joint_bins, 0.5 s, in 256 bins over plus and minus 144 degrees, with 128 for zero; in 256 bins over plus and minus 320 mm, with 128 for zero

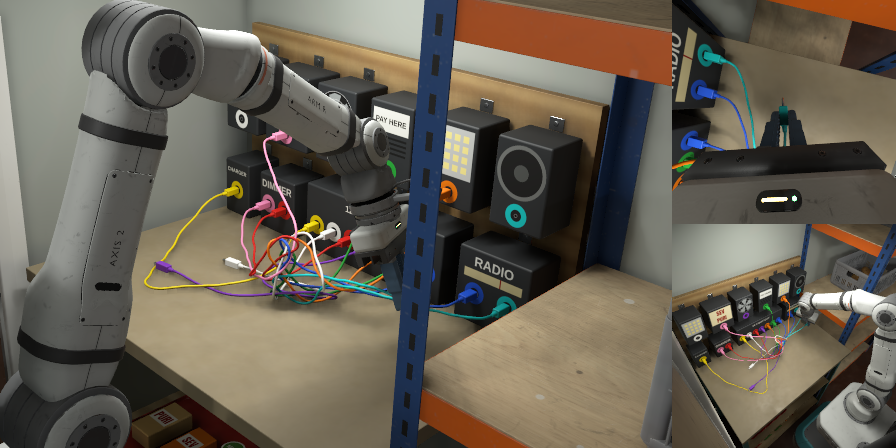R joints -2 13 110 -26 53 87, 544 -65 96, 12 -35 -93, -94 -33 0, 11. Torso joints 341. Camera -288 -744 667, 65 64 -40, 71 -70 4

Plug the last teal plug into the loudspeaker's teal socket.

135 122 129 134 115 86 0 128
